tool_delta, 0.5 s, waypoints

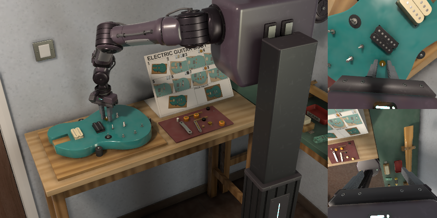R 487 636 1672, 0 100 0, 93 0 37, 110. L -287 961 1505, 0 100 0, -89 0 46, 26. Base. Camera 1045, -2 52 85, 100 3 0

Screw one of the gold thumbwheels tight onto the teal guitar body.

R500500500500500500500 L500500501500501369500 B500500500
